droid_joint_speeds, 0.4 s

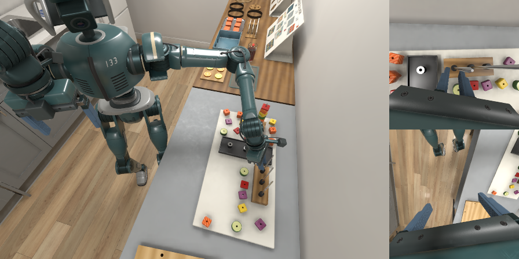R joints 140 7 -108 72 -41 98 -120, 417 -2 1292, 0 0 -100, 0 100 0, 110. L joints 84 81 -95 91 -115 67 68, 467 569 954, 27 33 -90, 77 -64 0, 22. Torso joints 437. Base. Camera 742 250 1659, -57 9 -81, 18 98 -1

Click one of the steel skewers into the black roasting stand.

[0.00, 0.00, 0.00, -0.01, 0.00, 0.00, 0.00, 0.00, -0.06, -0.06, -0.02, -0.14, 0.01, -0.10, -0.04, 0.80, 0.000, 0.000, 0.000, 0.000]
